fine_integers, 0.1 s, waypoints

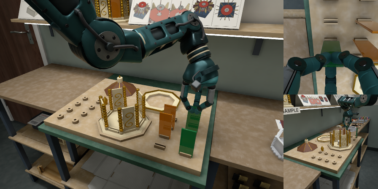R 306 -402 931, 0 0 -100, 80 60 0, 2, tips 0 -8 153, 7 4 152, -11 6 153. Base. Camera -156 -240 1242, 87 1 -49, 0 -100 -1
30550,-40200,93074,14063,28085,3,216,0,-751,15258,694,401,15238,-1093,631,15260,0,0,0

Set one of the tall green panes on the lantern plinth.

30806,-38401,96379,12132,29194,117,0,0,-51,14858,-61,-73,14797,-136,113,14777,93,2,3
